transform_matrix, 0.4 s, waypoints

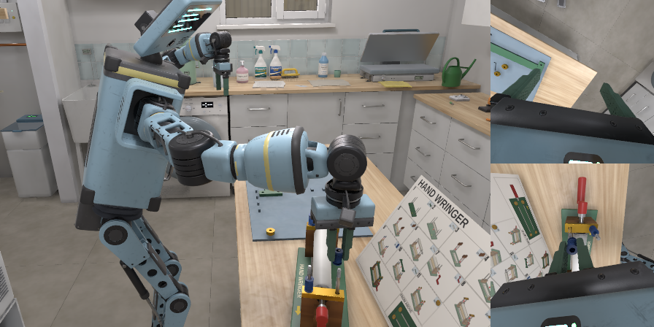R 326 -772 218, 0 0 -100, -97 24 0, 18. L 388 304 335, 0 1 -100, 0 100 1, 110. Base. Camera -57 -1338 689, 29 88 -38, 95 -32 -1
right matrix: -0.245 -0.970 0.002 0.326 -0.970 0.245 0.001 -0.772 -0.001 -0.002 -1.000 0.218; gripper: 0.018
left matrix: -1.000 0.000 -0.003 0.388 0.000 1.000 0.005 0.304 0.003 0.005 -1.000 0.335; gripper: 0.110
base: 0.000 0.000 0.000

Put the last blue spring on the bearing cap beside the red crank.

right matrix: -0.245 -0.970 0.002 0.330 -0.970 0.245 -0.008 -0.775 0.007 -0.004 -1.000 0.209; gripper: 0.000
